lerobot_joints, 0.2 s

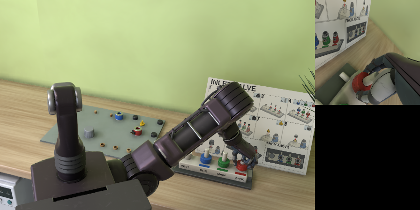R joints 0 126 -51 102 85 -57 129, 217 -614 64, 2 -1 -100, -52 -85 0, 32, tips 12 16 104, 20 61 105, 5 61 105, -8 34 48, -18 34 43. Torso joints 658. Base. Camera -581 62 877, 79 -33 -51, -36 -93 5
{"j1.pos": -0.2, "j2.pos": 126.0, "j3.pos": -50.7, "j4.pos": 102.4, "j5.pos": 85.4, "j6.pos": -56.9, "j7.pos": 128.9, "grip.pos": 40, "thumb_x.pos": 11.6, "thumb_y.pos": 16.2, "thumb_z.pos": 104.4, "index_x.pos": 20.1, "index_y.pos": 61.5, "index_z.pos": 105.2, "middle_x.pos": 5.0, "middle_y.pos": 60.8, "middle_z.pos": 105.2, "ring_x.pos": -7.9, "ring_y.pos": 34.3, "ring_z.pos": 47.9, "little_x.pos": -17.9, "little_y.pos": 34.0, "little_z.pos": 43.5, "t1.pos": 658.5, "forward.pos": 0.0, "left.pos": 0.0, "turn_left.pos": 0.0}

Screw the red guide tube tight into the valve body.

{"j1.pos": -7.5, "j2.pos": 123.2, "j3.pos": -42.7, "j4.pos": 93.2, "j5.pos": 98.2, "j6.pos": -67.6, "j7.pos": 136.1, "grip.pos": 21, "thumb_x.pos": 15.0, "thumb_y.pos": 39.1, "thumb_z.pos": 98.4, "index_x.pos": 18.3, "index_y.pos": 49.3, "index_z.pos": 102.4, "middle_x.pos": 4.7, "middle_y.pos": 49.9, "middle_z.pos": 101.5, "ring_x.pos": -8.5, "ring_y.pos": 34.9, "ring_z.pos": 47.3, "little_x.pos": -17.9, "little_y.pos": 35.0, "little_z.pos": 42.5, "t1.pos": 659.1, "forward.pos": -0.1, "left.pos": 0.0, "turn_left.pos": 0.0}
